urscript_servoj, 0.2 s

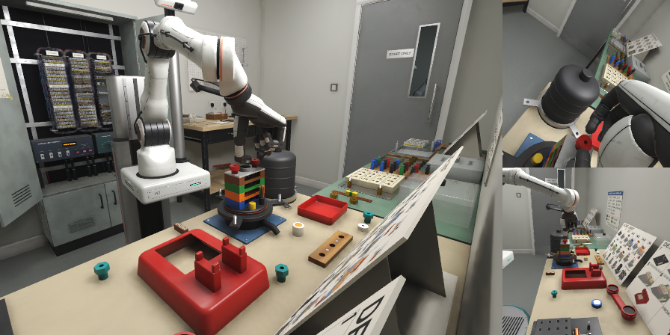R joints 5 22 86 7 100 -139, 591 91 168, -2 3 -100, -10 99 3, 15, tips 24 40 154, 24 92 157, 9 62 104, -14 58 93, -30 56 84. Torso joints 465. Base. Camera 1123 -361 361, -74 61 -29, 63 77 1
servoj([0.0812, 0.3859, 1.5043, 0.1289, 1.7389, -2.4338])
rq_move(226)
set_thumb([0.024, 0.040, 0.154])
set_index([0.024, 0.092, 0.157])
set_middle([0.009, 0.062, 0.104])
set_ring([-0.014, 0.058, 0.093])
set_little([-0.030, 0.056, 0.084])
set_torso([0.465])
set_base([0.000, 0.000, 0.0000])

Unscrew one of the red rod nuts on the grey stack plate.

servoj([0.1009, 0.2162, 1.7316, 0.3462, 1.3635, -2.0376])
rq_move(227)
set_thumb([0.024, 0.041, 0.154])
set_index([0.025, 0.091, 0.157])
set_middle([0.009, 0.062, 0.106])
set_ring([-0.014, 0.057, 0.094])
set_base([0.000, 0.000, 0.0001])
